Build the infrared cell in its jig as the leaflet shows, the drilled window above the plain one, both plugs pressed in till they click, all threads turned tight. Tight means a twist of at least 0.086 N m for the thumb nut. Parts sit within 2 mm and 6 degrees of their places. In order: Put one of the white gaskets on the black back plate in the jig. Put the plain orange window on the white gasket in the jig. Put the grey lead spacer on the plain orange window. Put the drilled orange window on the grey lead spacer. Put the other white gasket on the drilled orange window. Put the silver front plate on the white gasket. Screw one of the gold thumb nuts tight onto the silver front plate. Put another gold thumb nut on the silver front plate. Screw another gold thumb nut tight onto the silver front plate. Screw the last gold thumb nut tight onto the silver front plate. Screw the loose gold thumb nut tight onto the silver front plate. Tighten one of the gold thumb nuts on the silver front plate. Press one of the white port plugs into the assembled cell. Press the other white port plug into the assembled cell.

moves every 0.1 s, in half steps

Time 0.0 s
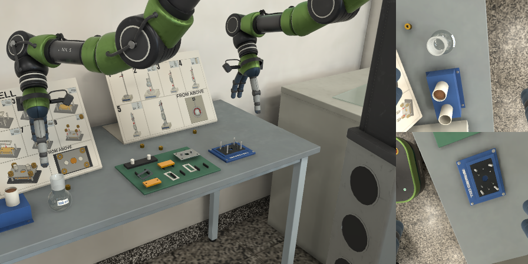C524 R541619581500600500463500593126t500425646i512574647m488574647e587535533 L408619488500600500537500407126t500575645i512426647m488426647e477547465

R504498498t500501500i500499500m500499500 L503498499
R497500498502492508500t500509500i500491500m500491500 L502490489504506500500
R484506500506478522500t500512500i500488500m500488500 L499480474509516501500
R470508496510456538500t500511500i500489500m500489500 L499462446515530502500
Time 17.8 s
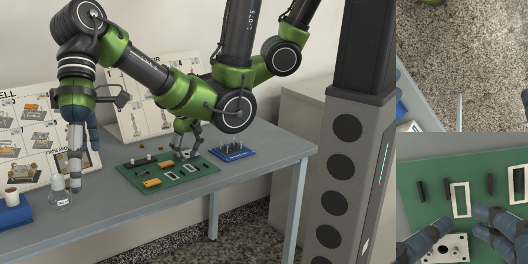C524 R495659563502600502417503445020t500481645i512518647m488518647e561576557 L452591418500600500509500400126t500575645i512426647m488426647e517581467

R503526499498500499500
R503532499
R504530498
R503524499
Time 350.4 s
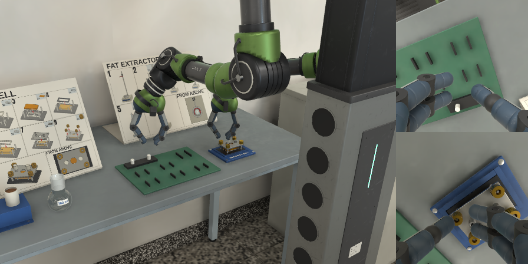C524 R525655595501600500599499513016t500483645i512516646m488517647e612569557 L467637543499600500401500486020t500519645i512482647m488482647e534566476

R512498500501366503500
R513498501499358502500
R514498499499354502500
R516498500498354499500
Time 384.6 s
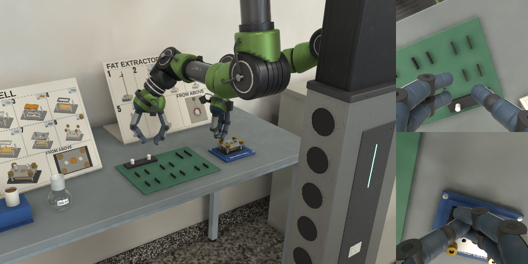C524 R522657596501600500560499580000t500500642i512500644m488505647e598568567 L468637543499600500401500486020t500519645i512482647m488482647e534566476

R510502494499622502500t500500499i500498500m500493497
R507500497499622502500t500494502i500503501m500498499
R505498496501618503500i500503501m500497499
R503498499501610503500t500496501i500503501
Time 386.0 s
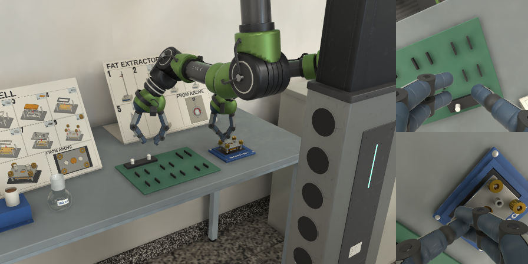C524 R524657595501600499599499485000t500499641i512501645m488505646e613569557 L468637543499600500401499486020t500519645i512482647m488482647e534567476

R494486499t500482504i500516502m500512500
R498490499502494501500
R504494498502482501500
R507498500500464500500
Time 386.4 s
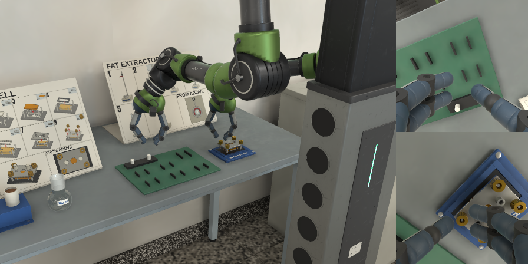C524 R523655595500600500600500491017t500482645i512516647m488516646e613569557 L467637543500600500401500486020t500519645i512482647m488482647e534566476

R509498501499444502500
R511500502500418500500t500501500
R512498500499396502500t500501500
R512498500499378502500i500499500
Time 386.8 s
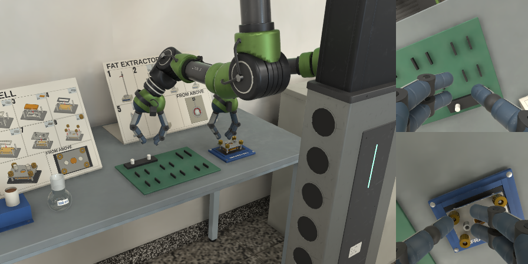C524 R526655595501600500592499539017t500483645i512517647m488516646e611569558 L467637543499600500401499486020t500519645i512482647m488482647e534566476

R513498498499366502500
R514498499499360502500
R516498500498358499500
R516498500498358499500
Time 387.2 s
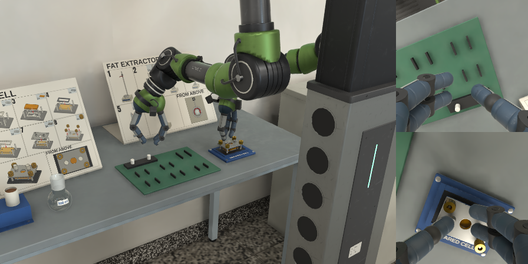C524 R528655596499600501534500594017t500483645i512516647m488516646e602569565 L467637543499600500401499486020t500519645i512482647m488482647e534566476

R517498499499358497500
R517498499499358497500
R519498500499358497500
R519498500501358498500
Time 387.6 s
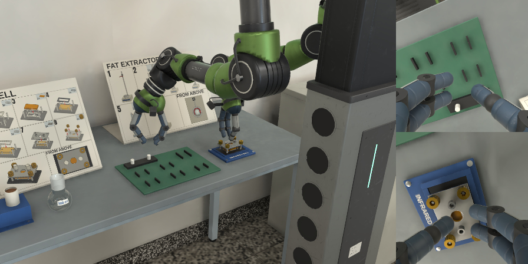C524 R530655596499600500452500588017t500483645i512516647m488516646e592566570 L467637543499600500401500486020t500519645i512482647m488482647e534566476

R519498500501356498500
R519498500502356497500
R519498500502358497500
R519498500504358498500
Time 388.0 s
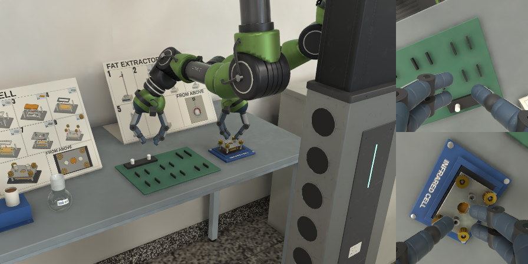C524 R533655596499600499403499522017t500483645i512516647m488516646e589566568 L467637543500600500401500486020t500519645i512482647m488482647e534566476

R519500500503358499500
R519500500503356499500
R517498499501358498500
R519498500501358498500
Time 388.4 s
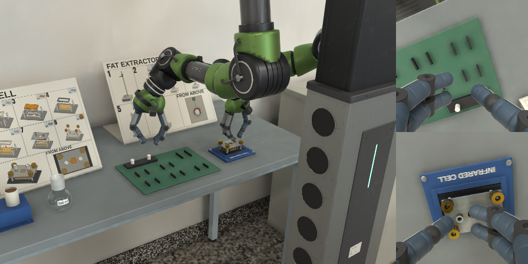C524 R536655596500600499413499451017t500483645i512516647m488516646e597568562 L467637543500600500401500486020t500519645i512482647m488482647e534566476

R519498500502358501500
R519500500502356501500
R519500500501356503500
R519498500501360503500
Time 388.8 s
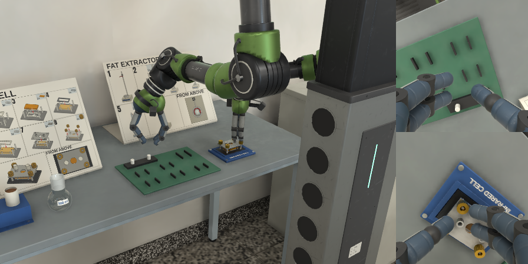C524 R539655596501600499490499400017t500483645i512516647m488516646e612569558 L467637543500600500401500486020t500519645i512482647m488482647e534566476

R519498500501366503500
R514498499502380504500
R513498498502396504500
R507498500501420505500
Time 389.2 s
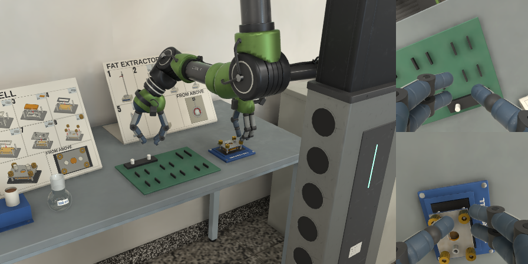C524 R541655596501600500557499418017t500483645i512516647m488516646e625568553 L468637543499600500401500486020t500519645i512482647m488482647e534566476

R506498501501442503500
R503504502501464503500
R503512499
R504516498
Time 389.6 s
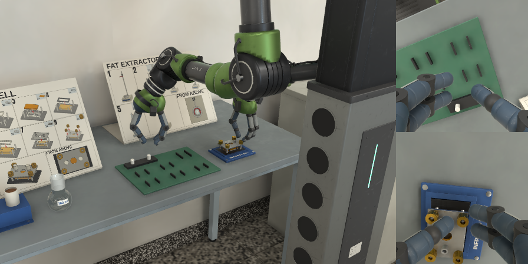C524 R542656596500600500572500431017t500483645i512516647m488516646e627568551 L468637543499600500401499486020t500519645i512482647m488482647e534566476

R501510498i500499500
Rt500504500i500495500m500496500
hold
Rt500504500i500495500m500496500
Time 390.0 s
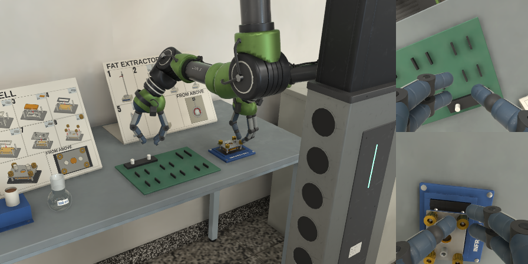C524 R542657596500600500573500431010t500486645i512512647m488514646e627568551 L468637543499600500401499486020t500519645i512482647m488482647e534566476

Rt500504500i500495500m500495500
Rt500504500i500495500
Rt500504500i500495500m500495500
Rt500504500i500495500m500495500
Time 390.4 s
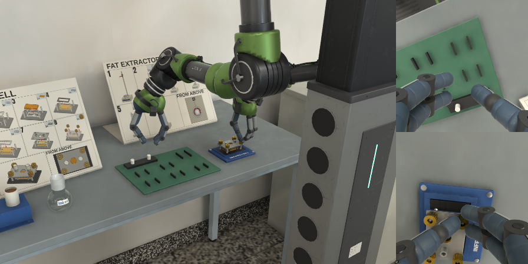C524 R542657596500600500573500431001t500490645i512507647m488510647e627568551 L468637543499600500401499486020t500519645i512482647m488482647e534566476

Rt500504500m500499500
Rt500502500i500499499
Rt500509496i500492496m500491496
Rt500516491i500486493m500484493
Rt500512494i500490496m500487495
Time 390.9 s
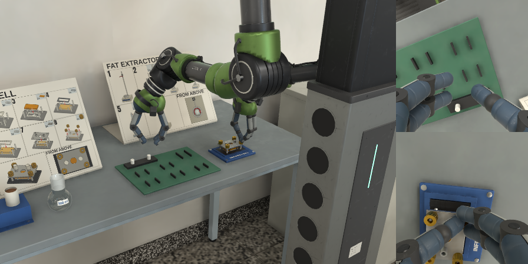C524 R542657596500600500573500431000t500494645i512501645m488508647e627568551 L468637543499600500401499486020t500519645i512482647m488482647e534566476

Rt500509495i500494497m500490496
Rt500510495i500495498m500489496
R501500498500508500500t500509496i500495498m500490496
R502502497500534500500
R503502495500566500500
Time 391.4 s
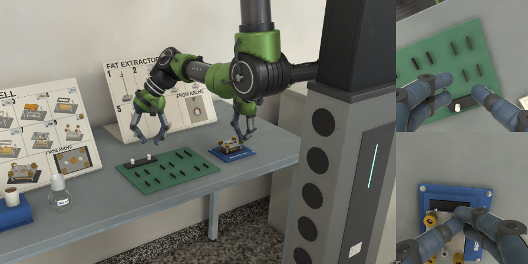C524 R542657596500600500568500427000t500493645i512501645m488508646e627568551 L468637543499600500401499486020t500519645i512482647m488482647e534566476

R503502495500592500500t500513493i500492496m500488495
R503502495500610500500t500515492i500491495m500486494
R503500495501622498500t500517490i500489494m500484493
R504500493501628498500t500519489i500488493m500482491
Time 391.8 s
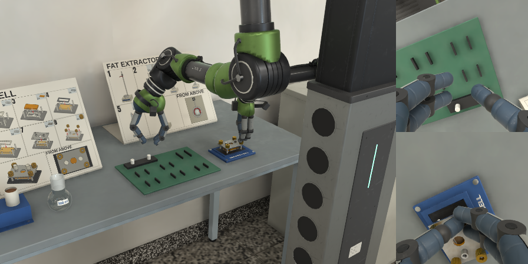C524 R542657595499600499516499401000t500494644i512499645m488508647e622569555 L467637543499600500401499486020t500519645i512482647m488482647e534566476

R504500493501628498500t500521487i500487492m500481490
R502500492501628498500t500521488m500480490
R501500491499626497500
R498500492499628497500i500488493
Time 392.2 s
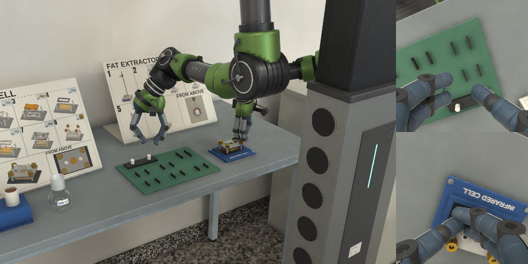C524 R542657594499600500452499413000t500494644i512498644m488508647e610569558 L467637543499600500401499486020t500519645i512482647m488482647e534566476

R498500492499604497500
R500500493499564497500
hold
hold
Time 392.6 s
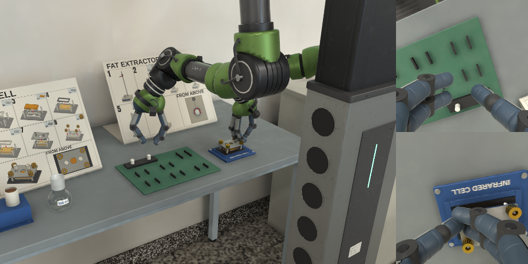C524 R542657594500600501413500452000t500494644i512498644m488508647e603569561 L467637543500600500401500486020t500519645i512482647m488482647e534566476

hold
hold
hold
Rt500520488
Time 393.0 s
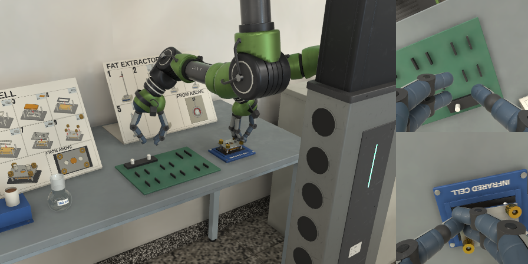C524 R542657593500600501412500452000t500494644i512498644m488508647e603569561 L468637543499600500401499486020t500519645i512482647m488482647e534566476

R500498496t500513492i500495497m500487493
R500496496t500500498i500508501m500499497
Rt500490501i500515502m500507499
R499490497t500489502i500516502m500508500
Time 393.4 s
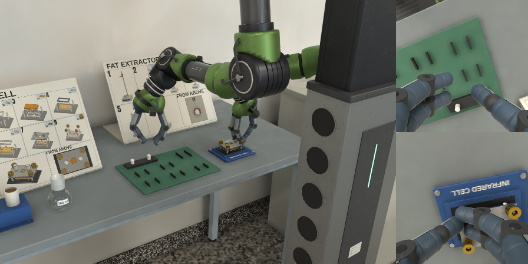C524 R542657593500600500412500452000t500492643i512504644m488509645e603569561 L467637543499600500401500486020t500519645i512482647m488482647e534566476

R501488498i500512502m500508501
Rm500504501
hold
hold
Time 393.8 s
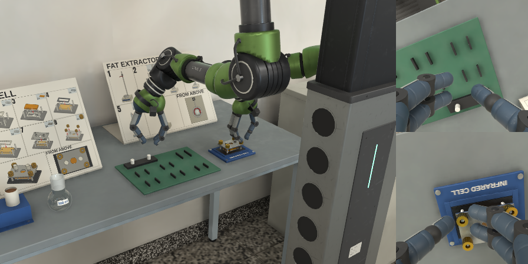C524 R542655593500600500412500452016t500483646i512516646m488516647e603569560 L467637543499600500401500486020t500519645i512482647m488482647e534566476

hold
R503502502500458500500
R505502503500418500500
R507502504500386500500
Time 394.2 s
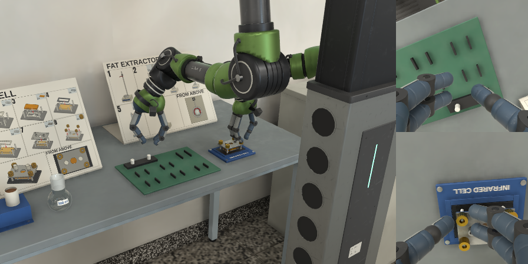C524 R542656593500600500424500436016t500483646i512516646m488516647e606569560 L467637543500600500401500486020t500519645i512482647m488482647e534566476

R507500504500376500500
R506500506502374501500
R503500507501372503500
R502500508501374503500
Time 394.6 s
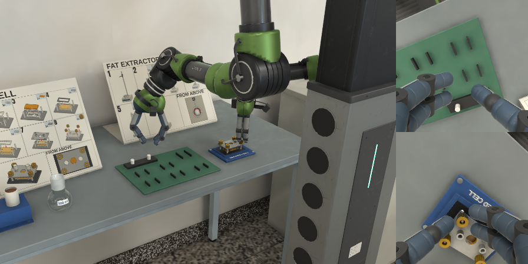C524 R542656594501600499487499401016t500483646i512516646m488516647e617569556 L468637543499600500401500486020t500519645i512482647m488482647e534566476

R500498507501374503500
R499498506501384503500
R498498503501392503500
R497500505502414504500
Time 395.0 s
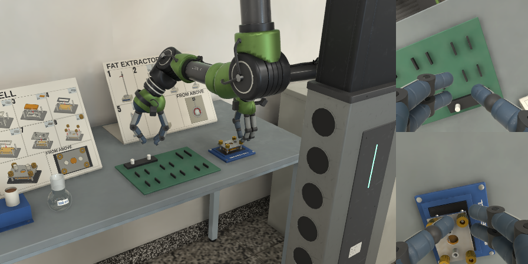C524 R542656595502600499555498416016t500483646i512516646m488516647e626568552 L468637543499600500401500486020t500519645i512482647m488482647e534566476

R498506503502448504500
R498508503
hold
R503504499499498502500t500505500i500496500m500495500
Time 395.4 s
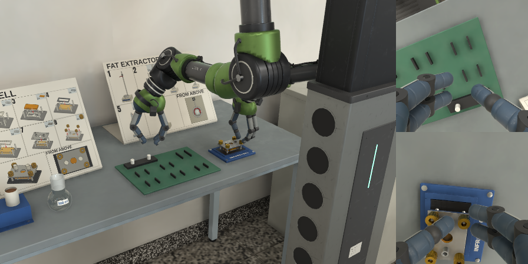C524 R542657596500600500572500431016t500483646i512516646m488516647e627568551 L468637543499600500401499486020t500519645i512482647m488482647e534566476

R503500499
Rt500505500i500496500m500495500
Rt500505500i500495500m500495500
R501500498t500505500m500494500
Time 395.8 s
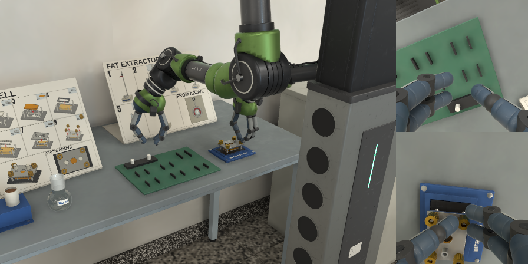C524 R542657596500600500573500431006t500488646i512512646m488511647e627568551 L468637543499600500401499486020t500519645i512482647m488482647e534566476

Rt500505500i500495500m500499500
Rt500505500i500495500
Ri500495500
Rt500505497i500497498m500493497
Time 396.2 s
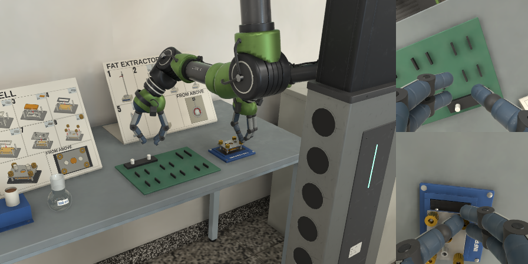C524 R542657596500600500573500431000t500493646i512506647m488511647e627568551 L468637543499600500401499486020t500519645i512482647m488482647e534566476

hold
Rt500506497i500498498m500491497
Rt500506498i500497499m500491498
Rt500507497
Rt500508497i500496499m500490497
Rt500509496m500490496
Ri500495498m500489496
R501502498500504500500t500510495
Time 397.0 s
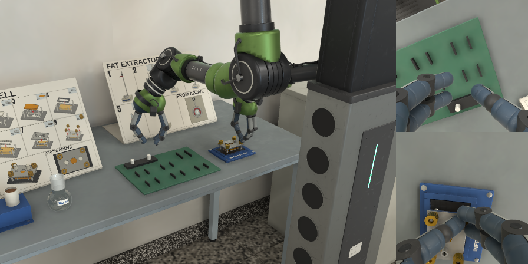C524 R542657596500600500573500431000t500495645i512504645m488509647e627568551 L468637543499600500401499486020t500519645i512482647m488482647e534566476

R502502497501530498500t500511495i500495498m500488495
R503502495501560498500t500512494i500495498m500487495
R503500495500588500500t500513493i500494497m500487494
R503500495500608500500t500514493i500494497m500486494
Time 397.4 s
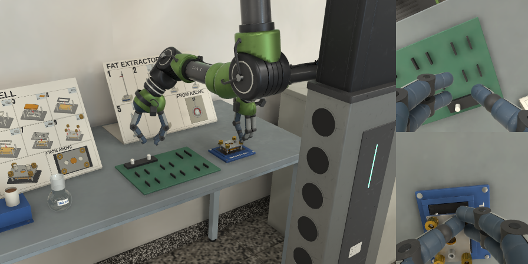C524 R542657595500600499557499418000t500494645i512503645m488509647e626568552 L468637543499600500401499486020t500519645i512482647m488482647e534566476

R503502495502620501500
R502500492503626499500t500515492i500493497m500486494
R502500492501628498500t500516491i500492496m500484493
R502500492499630497500t500517491
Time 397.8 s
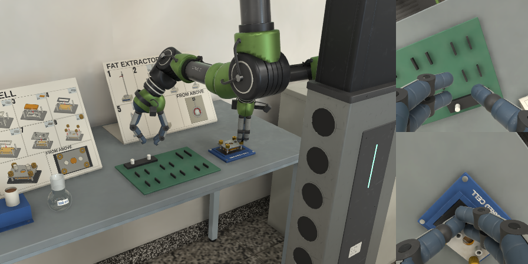C524 R542657595499600499491499400000t500495645i512502645m488508647e617569556 L467637543499600500401499486020t500519645i512482647m488482647e534566476

R501500491499628497500m500484492
R501500491499628497500t500517490i500491495m500484492
R500498493499612497500t500518490m500484492
R498498492499574497500t500518490i500490495
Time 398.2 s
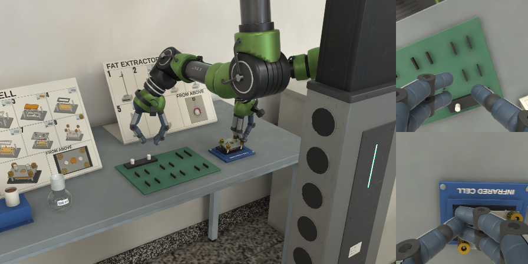C524 R542657594499600500420499440000t500496644i512501644m488502644e606569560 L468637543499600500401499486020t500519645i512482647m488482647e534566476

Rt500518489m500489494
R496498495t500519489i500489494m500488494
hold
Rt500520488i500488494m500487493
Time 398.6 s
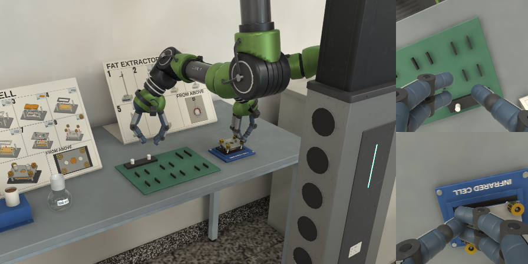C524 R542657594500600501412501453000t500496644i512501644m488501644e603569561 L468637543499600500401499486020t500519645i512482647m488482647e534566476

hold
Rt500515491i500493496m500492495
R496496495t500501498i500504500m500503500
R496494495t500489501i500513502m500513502
R498492496t500487502i500514503m500514503
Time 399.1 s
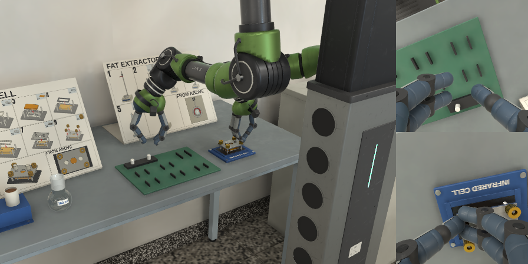C524 R542656593500600500412500453000t500494643i512505644m488504645e603569561 L468637543499600500401499486020t500519645i512482647m488482647e534566476

R499492497i500511502m500512502
R501494498
hold
Rm500501500
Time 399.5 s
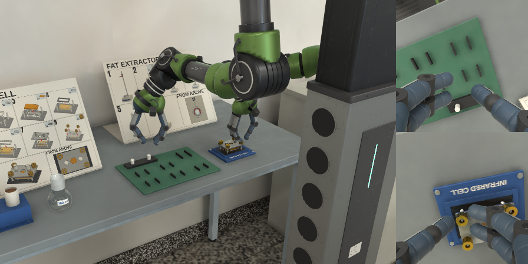C524 R541655593500600500412500452015t500483646i512515646m488516647e603569560 L467637543500600500401500486020t500519645i512482647m488482647e534566476

hold
hold
R504500500500458500500
R508502502500416500500
R509502505500384500500
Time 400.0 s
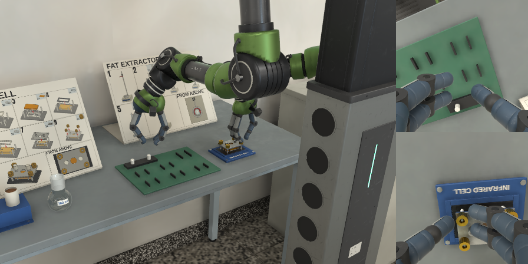C524 R542656593500600500418500442016t500483646i512516646m488516647e606569560 L467637543500600500401500486020t500519645i512482647m488482647e534566476

R509500505500376500500
R506498506502374501500
R503498507501372503500
R501498505501372503500
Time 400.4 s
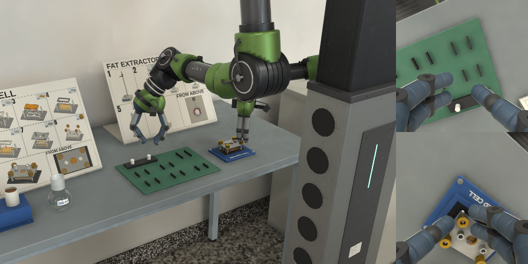C524 R543656594501600499487499401016t500483646i512516646m488516647e618569556 L468637543499600500401500486020t500519645i512482647m488482647e534566476

R500498507501374503500
R499498506501382503500
R499498506501392503500
R497500505502414504500
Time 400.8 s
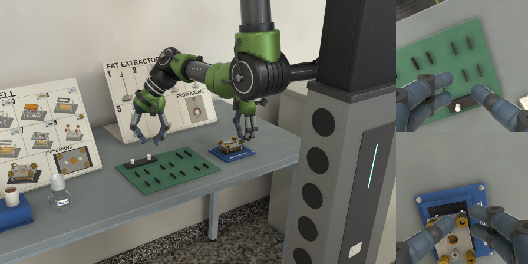C524 R542656595501600499548498413016t500483646i512516646m488516647e626568552 L468637543499600500401500486020t500519645i512482647m488482647e534566476

R498504503502448504500
R499508502
hold
Rt500505500i500496500m500495500
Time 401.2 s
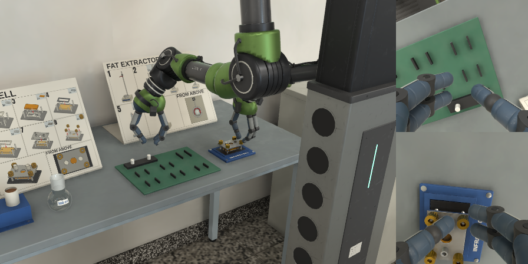C524 R542657596500600500573500431016t500483646i512516646m488516647e627568551 L468637543499600500401499486020t500519645i512482647m488482647e534566476

hold
Rt500506500i500496500m500495500
Rt500506500i500496500m500495500
Rt500506500i500496500m500495500
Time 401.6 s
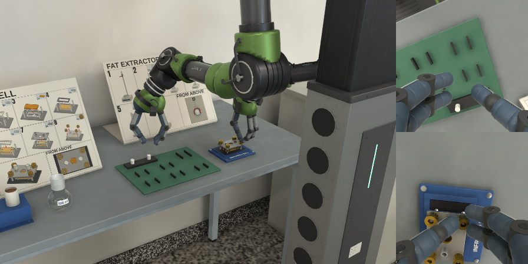C524 R542657596500600500573500431005t500489646i512511646m488511647e627568551 L468637543499600500401499486020t500519645i512482647m488482647e534566476

Rt500506500i500496500m500495500
Ri500495500m500494500
Ri500495500
Rt500505498i500498499m500495498
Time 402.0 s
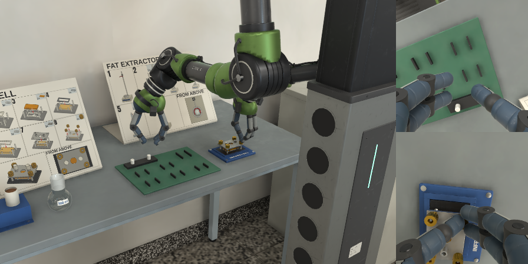C524 R542657596500600500573500431000t500494646i512506647m488508648e627568551 L468637543499600500401499486020t500519645i512482647m488482647e534566476

Rt500514493i500492496m500488494
Rt500522487i500486492m500481490
Rt500524485i500485492m500479489
R501500498500502500500
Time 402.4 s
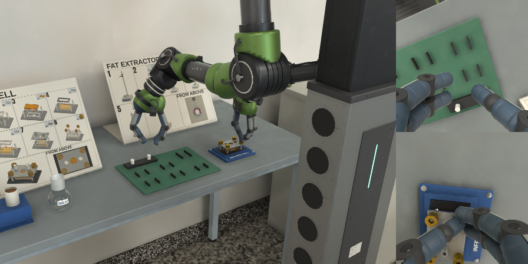C524 R542657596500600500573500431000t500495646i512501644m488509648e627568551 L468637543499600500401499486020t500519645i512482647m488482647e534566476

R502500497500528500500
R503500495500558500500
R504500493500586500500t500522487i500491495m500479490
R504500493500608500500t500523486i500490495m500478489
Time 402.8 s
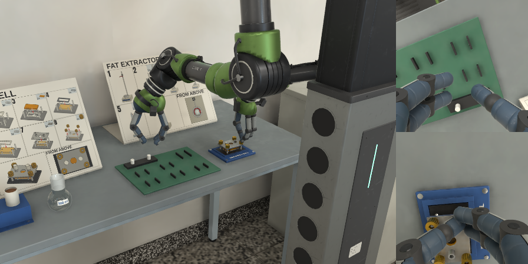C524 R542657596500600499558499418000t500495645i512500643m488509648e626568552 L468637543499600500401499486020t500519645i512482647m488482647e534566476

R502500492502620501500i500490494
R502500492503628499500
R501500491501630498500
R501500491501632498500
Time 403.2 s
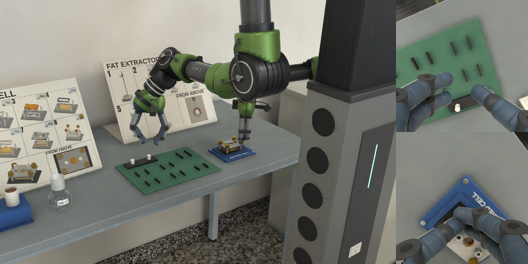C524 R543657595499600499492499400000t500495645i512500643m488509648e618569556 L467637543499600500401499486020t500519645i512482647m488482647e534566476

R497500493501618498500
R496500495501580498500
hold
hold
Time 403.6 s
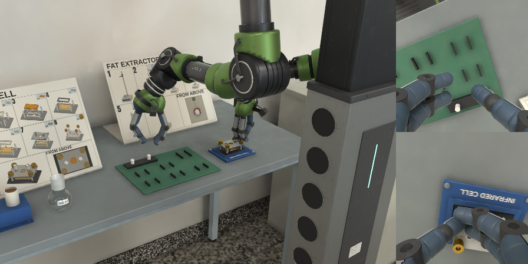C524 R542656594500600500436500424000t500495645i512500643m488510648e609569559 L467637543499600500401500486020t500519645i512482647m488482647e534566476

hold
R501500498500502500500
Ri500490495
R499498497t500518488i500494496m500481490
R499496497t500505495i500504500m500493495
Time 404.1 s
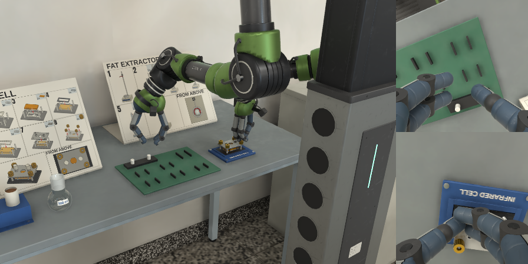C524 R542656594500600500434500425000t500495645i512500643m488510648e608569559 L468637543499600500401499486020t500519645i512482647m488482647e534566476

R501492498t500491500i500513503m500503498
R500488500500502500500t500488501i500515503m500506499
R498490499500508500500i500512503m500509501
R492494498500520500500
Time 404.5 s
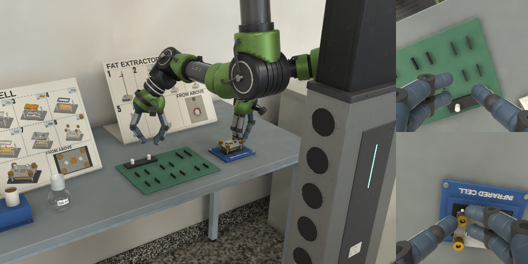C524 R542655594500600500433500425011t500485645i512513646m488514646e608569559 L467637543499600500401500486020t500519645i512482647m488482647e534566476

R483498497500540500500
R473500498500560500500
R460500497500584500500
R448500497500604500500
